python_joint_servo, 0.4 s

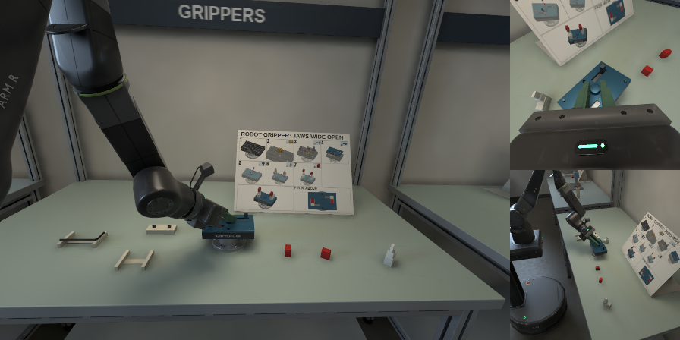R joints 8 44 106 55 -34 151, 543 -211 80, 62 -55 -56, -66 -75 0, 19. Torso joints 497. Base. Camera -1 -278 396, 95 0 -32, 1 -100 4
arm.servo_j([0.145, 0.774, 1.851, 0.952, -0.589, 2.629])
arm.gripper.move(0.019)
torso.move(0.497)
base.move(0.000, 0.000, 0.000)

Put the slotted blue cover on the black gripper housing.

arm.servo_j([0.145, 0.773, 1.850, 0.955, -0.587, 2.626])
arm.gripper.move(0.030)
